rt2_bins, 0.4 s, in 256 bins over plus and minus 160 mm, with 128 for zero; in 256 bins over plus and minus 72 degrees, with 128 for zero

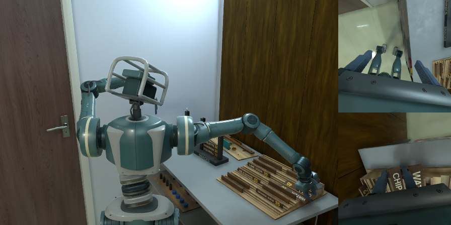R 28 -831 50, 15 -40 -90, -45 78 -42, 36. L 416 -11 369, 0 0 -100, 0 -100 0, 110. Base. Camera -1221 -121 918, 95 -2 -32, -2 -100 -1

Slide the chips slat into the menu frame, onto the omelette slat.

0 128 128 128 128 128 128 255 128 128 128 128 128 128 0 128 128 128
